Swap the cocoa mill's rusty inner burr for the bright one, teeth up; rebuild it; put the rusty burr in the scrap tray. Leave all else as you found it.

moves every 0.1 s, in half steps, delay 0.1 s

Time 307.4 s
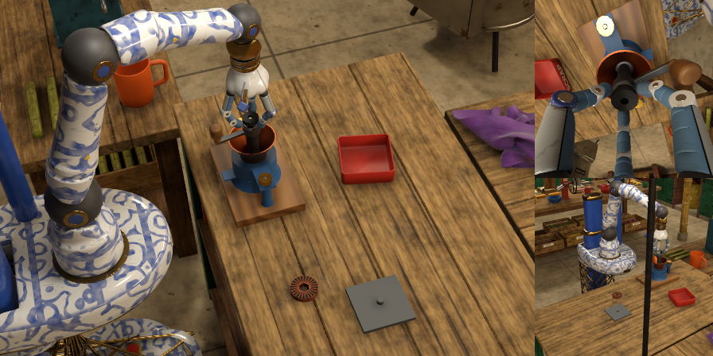C547 R473819590500600500411500546036t500475647i523513647m477513647e411732542

R500500500500394500500t500502499i497498499m504498499
R500500500500478500500t500507496i491494495m510494495
R498500500500568500500t500513494i485491492m517491491
R500498500500612500500t500514493i483491491m518489490
R500498500500622500500t500514494i483493492
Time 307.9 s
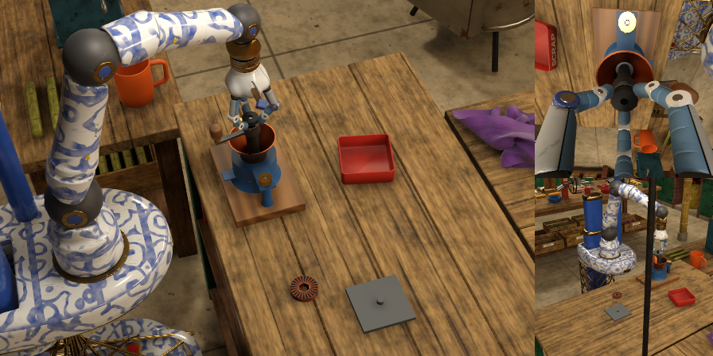C547 R472819590500600500404500528029t500478646i521509646m481512646e412733542

R500498500500622502500i482494492
R500498500500624502500m516488491
R500498500500624500500
R500496502500622500500
R500498502500622500500
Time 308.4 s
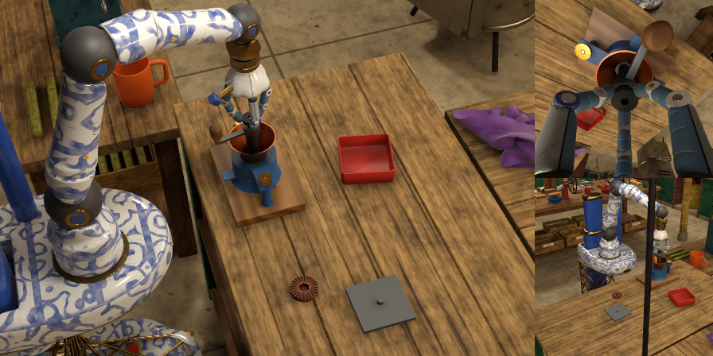C547 R472819590500600500483500599028t500479646i520510646m481512646e410732543

R500498502500624500500
R500496502500622500500
R502498500502622500500
R502498500502624500500i482495492m516488491
R502496500500624500500
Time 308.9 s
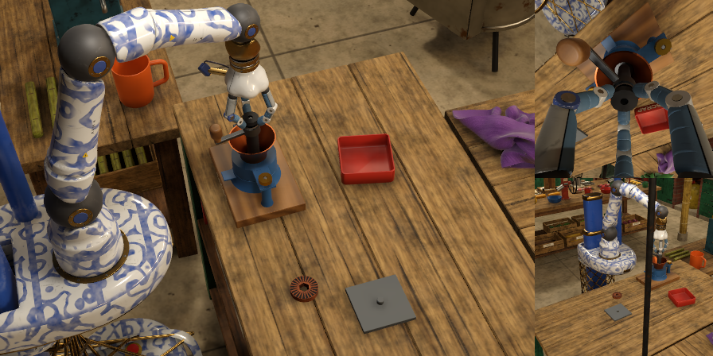C547 R472819590500600500581500558028t500478646i520510646m481511646e409732545

R502498500500622502500
R502498500502622500500
R502496500502622500500
R501496498500624500500
R501498498500624500500
